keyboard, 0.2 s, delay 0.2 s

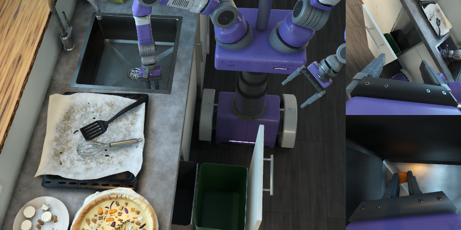R -197 1568 1038, 4 90 -44, -100 0 -10, 25. L 350 1267 812, -70 68 -24, -59 -35 73, 94. Camera 2164, -6 86 50, 100 7 0

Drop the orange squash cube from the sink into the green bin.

R> r13 s1 x3
